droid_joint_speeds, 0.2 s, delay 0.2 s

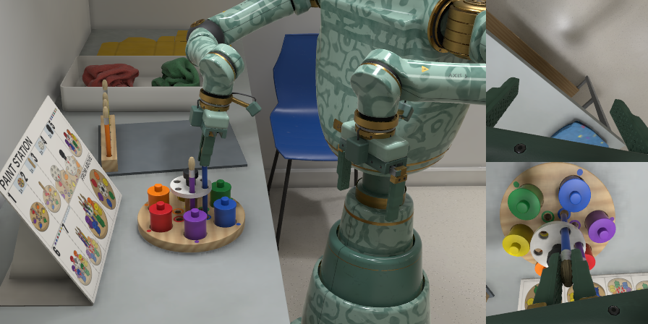R joints 69 20 -75 97 97 -121 132, 473 -69 175, 17 -6 -98, 34 94 0, 12. L joints 97 73 -93 113 125 -108 74, 410 370 272, 1 0 -100, 0 100 0, 110. Torso joints 397. Base. Camera 1136 1109 843, -49 -75 -45, -84 54 1

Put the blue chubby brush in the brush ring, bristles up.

[-0.04, -0.01, 0.00, -0.02, -0.06, 0.04, -0.04, 1.00, 0.00, 0.00, 0.00, -0.01, 0.00, 0.00, 0.00, 0.00, 0.000, 0.000, 0.000, 0.00]
